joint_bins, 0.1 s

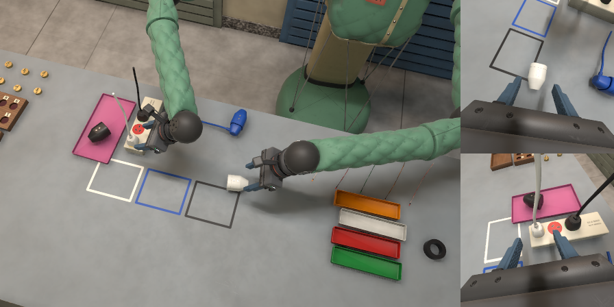R joints 87 69 -88 93 -133 111 -69, 765 -714 95, -8 -72 -69, -100 9 2, 62. L joints 87 1 -86 72 -86 58 -18, 831 -374 83, 6 -58 -81, -100 -7 -2, 62. Torso joints 557. Camera 1228 -395 1112, -41 -4 -91, -17 98 3

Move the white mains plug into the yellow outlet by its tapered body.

135 125 123 124 130 129 127 145 131 131 130 131 130 131 129 145 126
